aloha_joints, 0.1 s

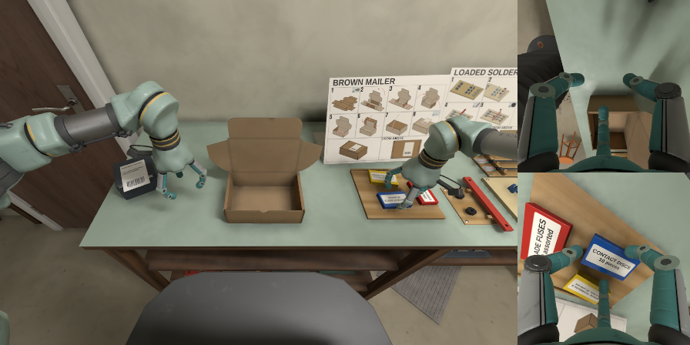R joints 94 57 -120 80 -104 75 86, 508 -449 892, -1 0 -100, -6 100 0, 70, tips 0 -43 147, 37 22 146, -37 22 146. L joints 82 43 -83 108 -134 115 57, 477 205 987, 0 1 -100, 87 50 1, 65, tips 0 40 147, 35 -20 147, -35 -20 147. Torso joints 428. Base. Head 0 49. Camera 105 -1 1460, 66 0 -75, 0 -100 0
[1.427, 0.742, -1.453, 1.887, -2.336, 1.999, 0.994, 0.46, 0.000, 0.040, 0.147, 0.035, -0.020, 0.147, -0.035, -0.020, 0.147, 1.637, 1.003, -2.101, 1.405, -1.812, 1.309, 1.505, 0.49, 0.000, -0.043, 0.147, 0.037, 0.022, 0.146, -0.037, 0.022, 0.146, 0.428, 0.000, 0.000, 0.000, 0.001, 0.849]

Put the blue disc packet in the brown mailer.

[1.427, 0.743, -1.452, 1.889, -2.336, 2.000, 0.996, 0.46, 0.000, 0.040, 0.147, 0.035, -0.020, 0.147, -0.034, -0.020, 0.147, 1.594, 0.993, -2.091, 1.387, -1.809, 1.268, 1.517, 0.46, 0.000, -0.042, 0.147, 0.037, 0.022, 0.147, -0.037, 0.022, 0.147, 0.428, 0.000, 0.000, 0.000, 0.002, 0.848]
